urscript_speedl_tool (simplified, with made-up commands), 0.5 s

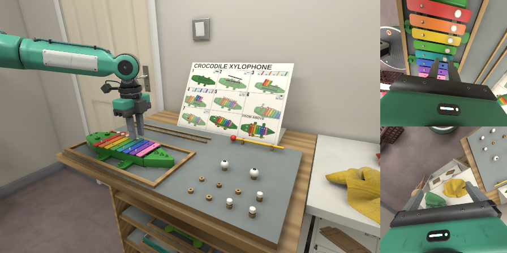R 317 55 214, 0 100 0, -57 0 82, 110. L -180 256 613, 0 100 0, 53 0 85, 23. Base. Camera 336, -1 36 93, 100 4 0

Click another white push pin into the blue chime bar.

right: speedl(in_tool([0.000, -0.001, 0.000, 0.00, 0.00, 0.00]), a=5)
right: rq_move(0)
left: speedl(in_tool([-0.202, -0.051, -0.007, 0.00, 0.00, 0.00]), a=5)
left: rq_move(201)
set_base([0.000, 0.000, 0.000])
